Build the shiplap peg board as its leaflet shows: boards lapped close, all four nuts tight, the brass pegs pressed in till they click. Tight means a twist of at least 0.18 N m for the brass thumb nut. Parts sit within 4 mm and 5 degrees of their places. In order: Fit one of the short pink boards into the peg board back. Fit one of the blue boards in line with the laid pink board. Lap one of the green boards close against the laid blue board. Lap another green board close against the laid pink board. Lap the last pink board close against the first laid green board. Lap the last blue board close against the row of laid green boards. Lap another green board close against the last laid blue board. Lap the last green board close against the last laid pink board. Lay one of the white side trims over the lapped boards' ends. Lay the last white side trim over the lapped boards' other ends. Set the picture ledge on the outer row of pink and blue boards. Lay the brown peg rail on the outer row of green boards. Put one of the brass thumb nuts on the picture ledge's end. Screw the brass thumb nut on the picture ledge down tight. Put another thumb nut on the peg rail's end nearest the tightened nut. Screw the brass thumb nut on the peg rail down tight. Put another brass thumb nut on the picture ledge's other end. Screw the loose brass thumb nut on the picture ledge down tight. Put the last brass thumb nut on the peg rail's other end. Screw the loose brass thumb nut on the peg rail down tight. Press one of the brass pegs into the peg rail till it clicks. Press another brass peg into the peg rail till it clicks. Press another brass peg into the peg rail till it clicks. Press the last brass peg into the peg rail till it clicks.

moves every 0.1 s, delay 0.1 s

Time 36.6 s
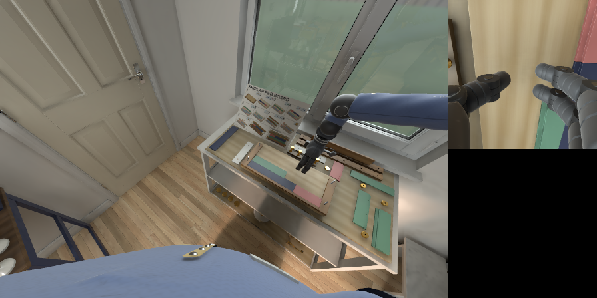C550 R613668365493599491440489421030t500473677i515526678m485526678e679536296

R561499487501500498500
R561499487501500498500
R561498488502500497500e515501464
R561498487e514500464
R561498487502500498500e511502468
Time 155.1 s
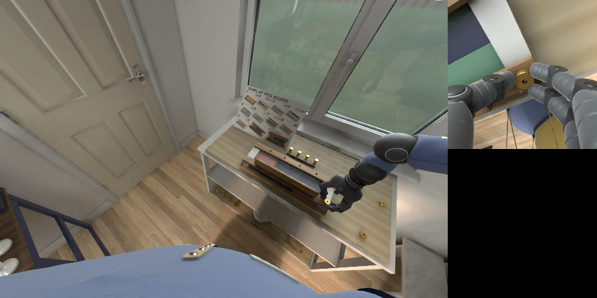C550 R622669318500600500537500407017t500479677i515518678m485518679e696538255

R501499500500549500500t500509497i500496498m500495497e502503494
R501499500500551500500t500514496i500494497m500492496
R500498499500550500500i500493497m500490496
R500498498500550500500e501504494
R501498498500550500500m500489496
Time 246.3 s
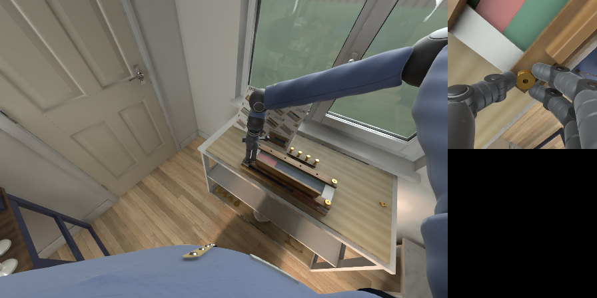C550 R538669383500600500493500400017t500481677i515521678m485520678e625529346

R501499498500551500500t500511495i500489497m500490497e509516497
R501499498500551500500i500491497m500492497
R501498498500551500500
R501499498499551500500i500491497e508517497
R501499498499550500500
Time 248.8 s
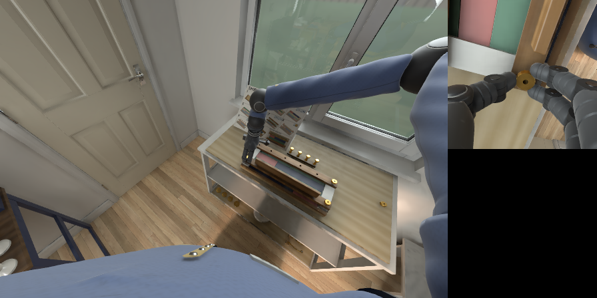C550 R539669383500600500451500413014t500482676i515519678m485518677e627533346

R501498498500551500500e508516497
R500498498500551500500
R500499498500550500500m500492497
R500499497499548500500t500508497i500493498m500493498e507514497
R499498498499536500500t500503499i500497499m500498499
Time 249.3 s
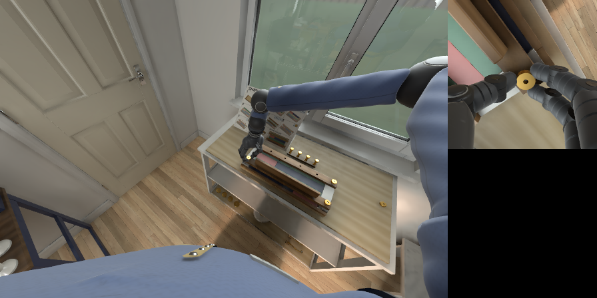C550 R539669382499600500401499486014t500482676i515519678m485518678e631542344

R499499499500518499500t500499500i500501500m500501500
R499499499500490499500t500498500i500502500m500502500
R499499500500465500500t500497500i500503500m500503500
R498499501500452500500t500496500i500504500m500504500e496487502
R498498501501449500500
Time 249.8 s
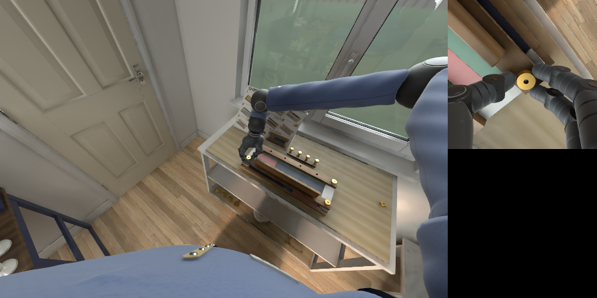C550 R539669382500600500402500478020t500479676i515523678m485521678e631543344

R498498501501449500500
R497499500500449500500t500498500i500500499e492486503
R497499500500449499500t500504500i500495500m500496500
R496497500501450500500m500495500
R497498500500450500500m500495500e493485502
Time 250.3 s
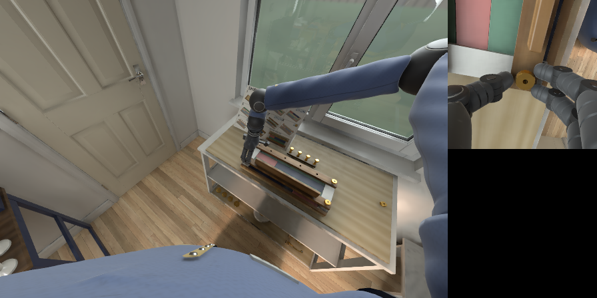C550 R538669383500600500459500409022t500478676i515523678m485522678e627534346

R498498500500460500500t500505500i500495500m500495500
R498499499500475500500t500501500i500499500m500499500
R499499499500489500500t500504498i500495498m500497499
Rt500508497i500492497m500495498
Rt500511495i500490496m500492497
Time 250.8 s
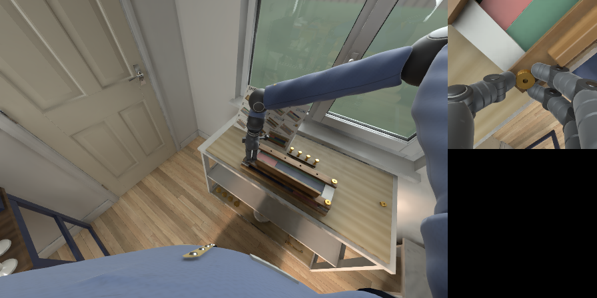C550 R538669383500600499509499400016t500481676i515520678m485518678e624529347

hold
Rt500511496i500490497m500492497
R500498499500512500500
R501498499500532500500
R502498499500546500500e509515497
R502499499500551500500
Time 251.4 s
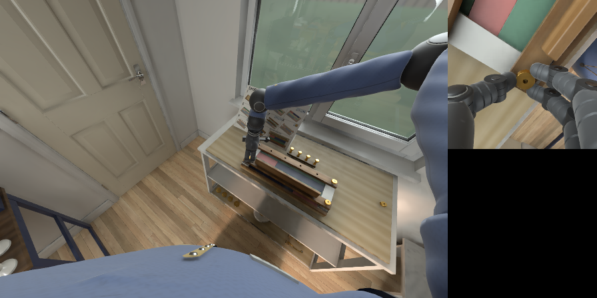C550 R538669383500600499479499402014t500482676i515519678m485517678e626531346

R502499499500551499500
R501498498500551499500e507516498
R501499498500551500500
R501499498500551500500e507515497
R501499497500551500500
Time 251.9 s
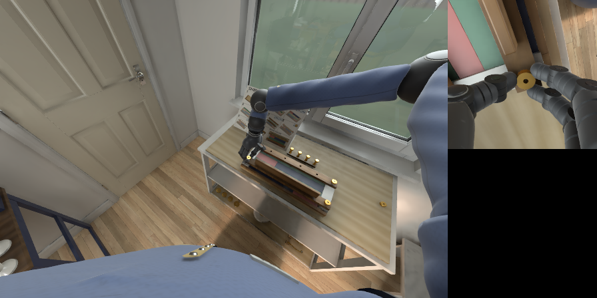C550 R539669383500600500409500458014t500482676i515520678m485517678e630540344

R500499498500545500500t500506498i500494498m500495499
R500499498500530500500t500501500i500499500m500499500
R499499499500507500500t500499500i500501500m500501500e500500500
R499499500500479499500t500497500i500502500m500502500
R498499501500458499500t500496500i500503500m500503500
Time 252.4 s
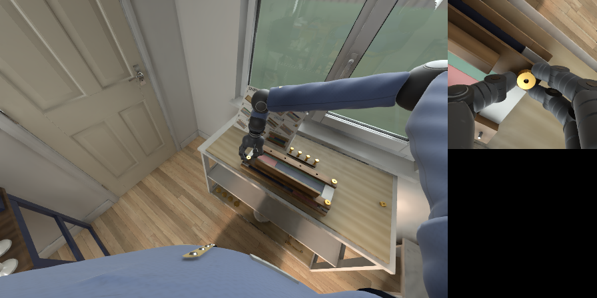C550 R539669382499600500400499505017t500481676i515522679m485519678e632545343

R498499500500450500500t500494500i500503499m500505500
R498498500500449500500m500505500e495487502
R499498500500449500500i500501499m500503500
R497498501501449500500e491483503
R497499500501449500500t500505500i500495500m500495500
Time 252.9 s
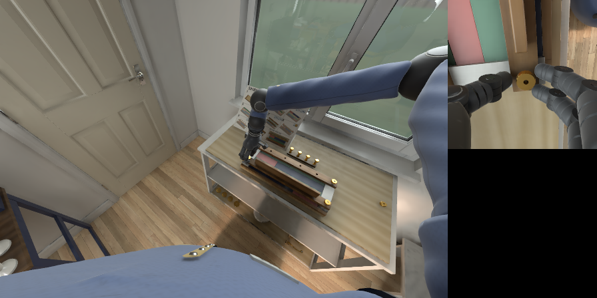C550 R539669383500600499434499425027t500475676i515525678m485524678e629537345

R496498500500449500500t500505500
R497498500500452500500m500495500
R499499499500466500500t500505500i500495500m500494500e493489502
R499499499500485500500i500501500m500499500
R500498499501513500500t500502499i500499499m500498499
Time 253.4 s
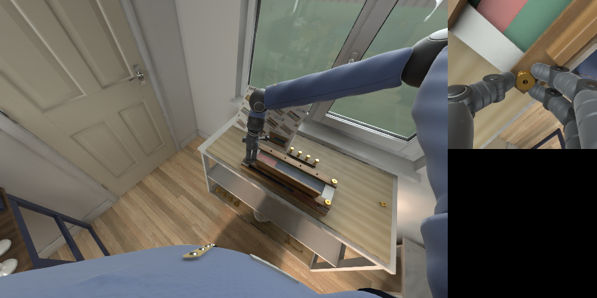C550 R538669383500600499505499400017t500480677i515520678m485519679e625529346

R501499499500537500500t500505497i500495498m500495498
R502499499500549500500t500509496i500491497m500491496
R501499499500551500500t500511495m500490496e507518498
R500498499500551500500
R500499499500551500500i500493498
